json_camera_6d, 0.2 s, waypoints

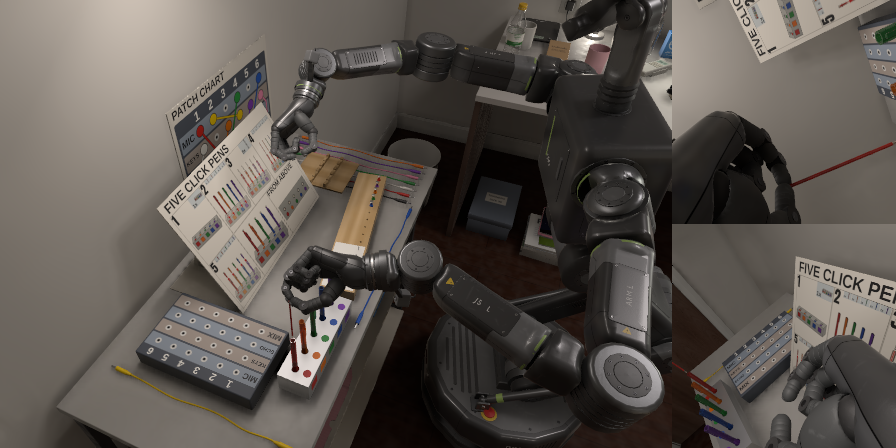R -74 -134 1047, 33 92 -18, -94 32 -9, 4, tips 17 33 106, 18 61 108, 6 43 74, -10 40 66, -21 39 60. L -81 126 803, -78 57 -24, 60 60 -53, 0, tips 18 -39 106, 20 -51 108, 7 -44 65, -10 -41 58, -21 -41 52. Base. Camera 1695, 0 -71 -70
{"right": {"position": [-0.074, -0.134, 1.047], "rotation": [0.021, -0.203, -0.979, -0.942, 0.324, -0.087], "gripper": 0.004, "thumb": [0.017, 0.033, 0.106], "index": [0.018, 0.061, 0.108], "middle": [0.006, 0.043, 0.074], "ring": [-0.010, 0.040, 0.066], "little": [-0.021, 0.039, 0.060]}, "left": {"position": [-0.081, 0.126, 0.803], "rotation": [0.158, 0.561, 0.813, 0.600, 0.599, -0.530], "gripper": 0.000, "thumb": [0.018, -0.039, 0.106], "index": [0.020, -0.051, 0.108], "middle": [0.007, -0.044, 0.065], "ring": [-0.010, -0.041, 0.058], "little": [-0.021, -0.041, 0.052]}, "base": [0.000, 0.000, 0.000]}

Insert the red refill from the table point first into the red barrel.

{"right": {"position": [-0.074, -0.134, 1.047], "rotation": [0.021, -0.203, -0.979, -0.942, 0.324, -0.088], "gripper": 0.004, "thumb": [0.018, 0.033, 0.107], "index": [0.018, 0.061, 0.108], "middle": [0.006, 0.044, 0.074], "ring": [-0.010, 0.040, 0.066], "little": [-0.021, 0.039, 0.060]}, "left": {"position": [-0.082, 0.129, 0.806], "rotation": [0.151, 0.556, 0.817, 0.600, 0.606, -0.523], "gripper": 0.000, "thumb": [0.018, -0.043, 0.104], "index": [0.020, -0.048, 0.106], "middle": [0.007, -0.044, 0.065], "ring": [-0.010, -0.041, 0.058], "little": [-0.021, -0.041, 0.052]}, "base": [0.000, 0.000, 0.000]}
